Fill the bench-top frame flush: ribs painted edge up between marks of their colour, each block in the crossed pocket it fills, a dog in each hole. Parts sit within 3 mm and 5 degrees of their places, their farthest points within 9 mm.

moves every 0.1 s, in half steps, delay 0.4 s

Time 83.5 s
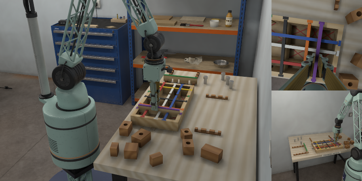C526 R518689596500600501466501406011e458504616

R500516500
R500514500
R500514500
R500514500
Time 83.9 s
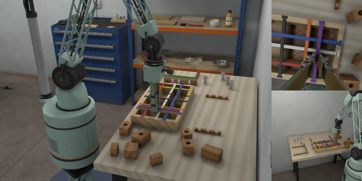C526 R518691596500600501466501406011e460505615

R500514500
R500510500
hold
hold
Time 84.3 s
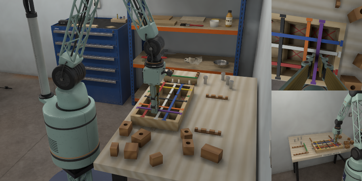C526 R517694596500600501466501406011e462506614

R500500500
hold
hold
hold
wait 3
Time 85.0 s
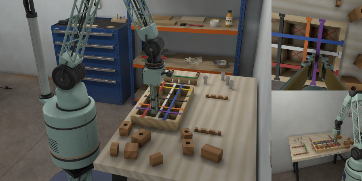C526 R517695596500600501466501406011e463507614

hold
R500500500500500500513
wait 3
R500496500
R500484500
R503466503
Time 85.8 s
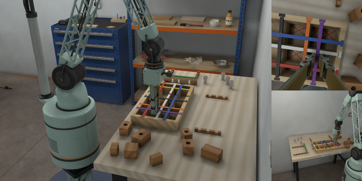C526 R517695596500600501466501406023e463507614

R510446518
R519436542
R535448575
R548468600
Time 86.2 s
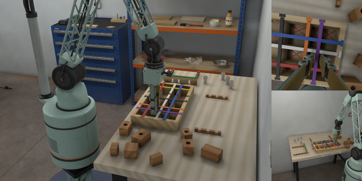C526 R517693596500600501466501406024e462506614

R555488614
R557496620
R558502622
R556504622
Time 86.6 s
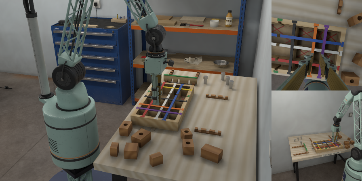C526 R521682604501600500466500406024e454502621

R555502620
R556502622
R558502622506500498500
R558502622
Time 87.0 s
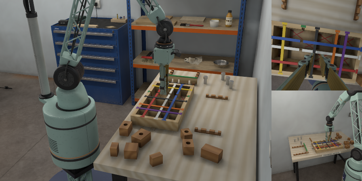C526 R533680627499600498466498406024e459504632

R558502622
R557502620
R557502620
R555502620
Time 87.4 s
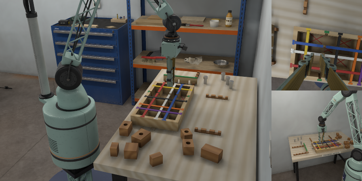C526 R545680651499600498466498406024e467507643

R555506619
R551510609
R545520590
R532528567
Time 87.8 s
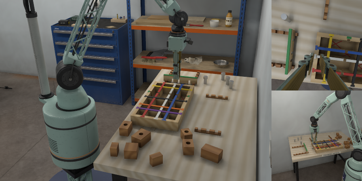C526 R556680676499600498466498406024e476512655

R518530540
R509526518
hold
R500506500
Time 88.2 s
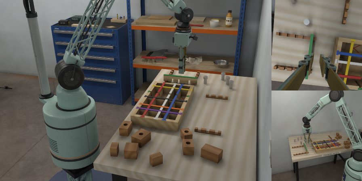C526 R567681697499600498466498406024e485519666

hold
hold
R501512502500500500500
R498524501
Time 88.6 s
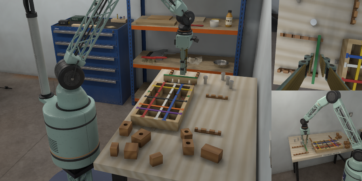C526 R569687703500600499466499406024e489522670

R498536501
R498536501
R500528500
R500520500
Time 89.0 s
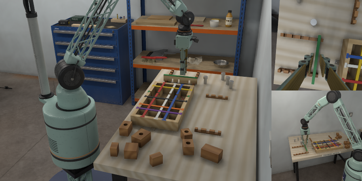C526 R569687702500600500466500406024e489522669

hold
hold
hold
hold
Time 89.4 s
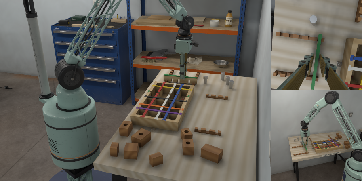C526 R569694703500600500466500406024e493525671

hold
R500502500500500500476
hold
hold
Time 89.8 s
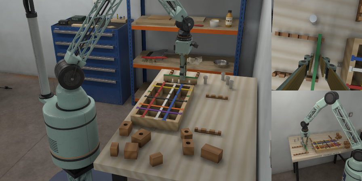C526 R569695703500600500466500406024e493525671

hold
hold
R502498499
R500482500
R500462500
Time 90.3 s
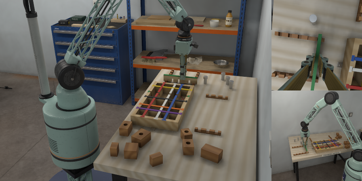C526 R569695703500600500466500406011e493526671

R496438495500496500500
R493426487500488500500
R484430472501464502500
R476446457499440503500
